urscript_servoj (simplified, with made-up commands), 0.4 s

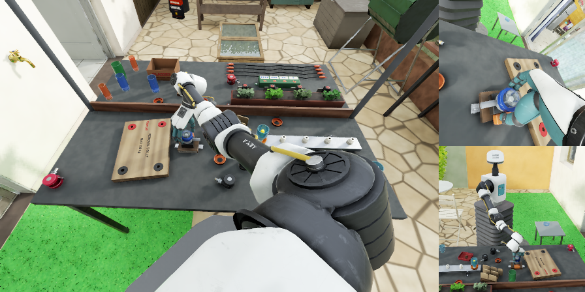R joints 50 17 39 45 -103 -107, 528 -302 889, 0 -1 -100, -14 99 -1, 62, tips 15 8 124, 24 85 126, 6 85 125, -10 40 66, -21 39 59. Torso joints 437. Base. Head -43 54. Camera 47 -54 1530, 43 -40 -81, -68 -73 0
servoj([0.8764, 0.2926, 0.6816, 0.7918, -1.7900, -1.8723])
rq_move(91)
set_thumb([0.015, 0.008, 0.124])
set_index([0.024, 0.085, 0.126])
set_middle([0.006, 0.085, 0.125])
set_ring([-0.010, 0.040, 0.066])
set_little([-0.021, 0.039, 0.059])
set_torso([0.437])
set_base([0.000, 0.000, 0.0000])
set_head([-0.7502, 0.9433])

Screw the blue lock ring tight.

servoj([0.8529, 0.3027, 0.7197, 0.8218, -1.7814, -1.8141])
rq_move(134)
set_thumb([0.016, 0.013, 0.125])
set_index([0.024, 0.080, 0.125])
set_middle([0.006, 0.080, 0.124])
set_ring([-0.010, 0.040, 0.065])
set_base([0.000, 0.000, 0.0005])
